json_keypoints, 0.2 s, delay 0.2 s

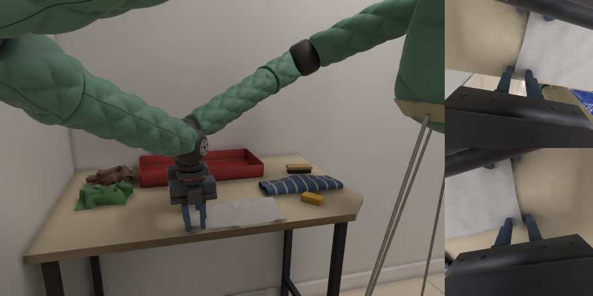R 614 248 13, -3 -3 -100, 47 88 -4, 29. L 524 296 14, -1 -4 -100, -47 -88 4, 28. Base. Camera -55 697 417, 73 -62 -28, -65 -76 0
{"right": {"points": [618.3, 251.8, 133.3, 603.0, 226.5, 14.5, 625.8, 269.7, 12.4]}, "left": {"points": [524.9, 301.3, 133.7, 512.5, 275.4, 14.7, 534.9, 317.6, 12.8]}, "base": [0.0, 0.0, 0.000]}

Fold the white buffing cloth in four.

{"right": {"points": [617.3, 250.7, 132.7, 602.5, 226.3, 13.7, 624.7, 268.4, 11.9]}, "left": {"points": [524.6, 301.4, 132.3, 512.4, 276.1, 13.2, 534.7, 318.2, 11.5]}}
